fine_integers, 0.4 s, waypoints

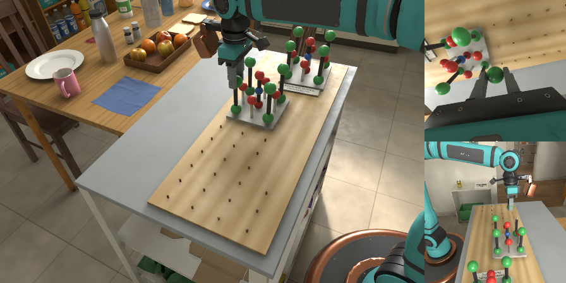R 622 -181 187, 0 1 -100, 0 100 1, 34. Camera 288 502 689, 39 -61 -69, -88 -47 -7
62182,-18145,18652,-63,-31393,-126,3433

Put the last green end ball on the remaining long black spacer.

64893,-23057,17904,-50,-31415,-18,2392
